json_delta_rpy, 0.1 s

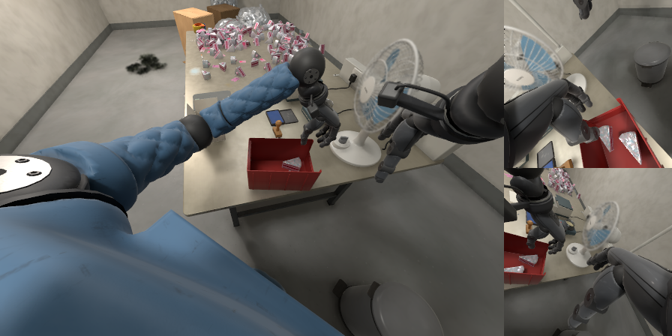R 486 -65 304, 0 0 -100, 100 0 0, 96, tips 17 -13 122, 29 106 124, 6 107 125, -18 107 121. L 574 83 191, -8 14 -99, -63 76 16, 42, tips 17 -18 123, 26 -76 124, 6 -76 124, -15 -77 121. Camera 157 40 559, 50 32 -80, 53 -85 0

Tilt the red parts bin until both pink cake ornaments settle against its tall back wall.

{"left": {"position": {"x": 3.8, "y": -7.3, "z": -6.1}, "rotation": {"roll": 0.3, "pitch": 0.6, "yaw": -4.1}, "grip": 0.44}}
